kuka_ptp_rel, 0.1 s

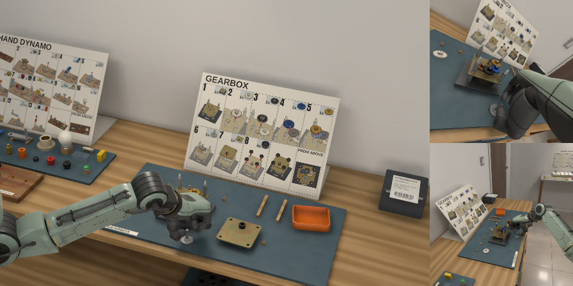R joints 58 1 107 20 -70 -26, 416 -383 897, 9 -3 -100, 84 -53 10, 7, tips 22 37 129, 24 76 131, 8 52 88, -13 49 78. Torso joints 736. Camera -777 -712 1944, 83 19 -53, 25 -97 4

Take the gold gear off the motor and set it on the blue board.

PTP_REL {A1 -0.42, A2 0.82, A3 1.53, A4 -0.30, A5 -2.41, A6 -0.29}
GRIP(6.5)
